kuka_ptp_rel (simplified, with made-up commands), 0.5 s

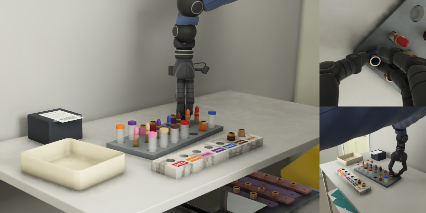R joints 112 35 -126 94 -64 21 22, 819 -249 43, -5 8 -100, -58 81 10, 12, tips 0 -18 176, 15 17 177, -15 18 178. Torso joints 571. Camera 67 1276 472, 47 -85 -24, -87 -49 2

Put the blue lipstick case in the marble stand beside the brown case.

PTP_REL {A1 1.76, A2 0.21, A3 0.77, A4 0.25, A5 -1.76, A6 1.37, A7 -0.18}
GRIP(0.0)
SET_thumb({thumb_x 0.0, thumb_y 3.6, thumb_z -1.3})
SET_index({index_x 0.0, index_y -1.5, index_z -0.4})
SET_middle({middle_x 0.0, middle_y -2.4, middle_z -0.7})
